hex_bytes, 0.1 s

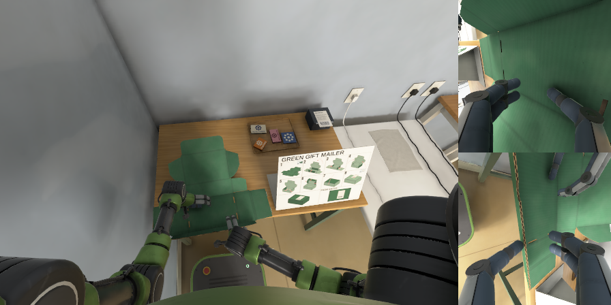R 10 945 193, -14 75 64, -16 -66 74, 40, tips 0 -27 144, 12 31 147, -12 31 147. L -122 988 301, 64 77 7, -76 64 -7, 42, tips 0 29 145, 12 -31 147, -12 -31 147. Base. Camera 1023, 0 86 51, 100 0 0

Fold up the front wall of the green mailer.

79F79080181F8187DBAE18007E58048008008008008008008008008008008008007668008127FF800800800800800800800800800
